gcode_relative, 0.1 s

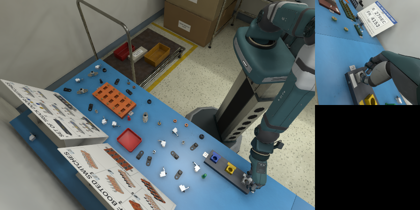R 195 544 60, 5 5 -100, 22 97 6, 15, tips 15 32 125, 24 63 125, 6 63 125. Base. Camera 609 645 870, -7 -53 -85, -99 10 2

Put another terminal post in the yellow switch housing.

G91 G1 X3.9 Y-5.9 Z7.1 A0.0 B-0.2 C-0.6 S16.0
